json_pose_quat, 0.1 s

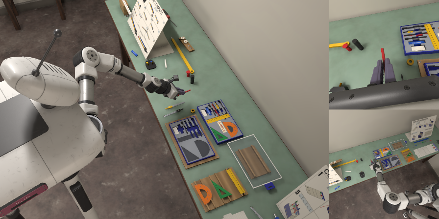R 838 167 876, 75 -12 -65, -15 -99 1, 6. Base. Camera 69 -724 2186, 37 51 -78, 80 -60 -1
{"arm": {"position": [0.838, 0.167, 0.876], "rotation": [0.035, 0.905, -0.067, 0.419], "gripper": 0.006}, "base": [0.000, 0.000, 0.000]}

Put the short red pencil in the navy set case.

{"arm": {"position": [0.829, 0.147, 0.878], "rotation": [-0.001, 0.908, 0.007, 0.418], "gripper": 0.004}}
